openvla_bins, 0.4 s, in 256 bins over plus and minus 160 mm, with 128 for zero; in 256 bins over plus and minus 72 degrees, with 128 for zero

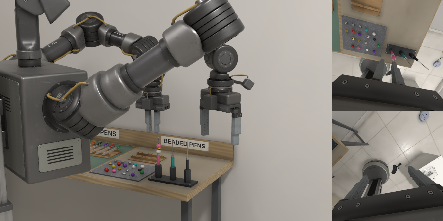R 143 66 1389, 1 98 21, 59 17 -79, 110. L -46 63 1840, 1 98 22, 88 9 -46, 20. Camera 640, -1 -98 -21

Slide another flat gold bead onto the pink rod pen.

128 128 128 128 128 128 255 85 167 163 128 128 128 46
